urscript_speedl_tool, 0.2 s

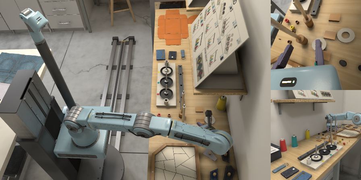R 202 1100 666, -31 52 80, 94 5 33, 65. Base. Camera 1169, -8 77 64, 100 10 0

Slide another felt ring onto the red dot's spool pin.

speedl(in_tool([-0.035, 0.123, 0.074, -0.05, -0.68, -0.20]), a=5)
rq_move(24)
set_base([0.000, 0.000, 0.00])
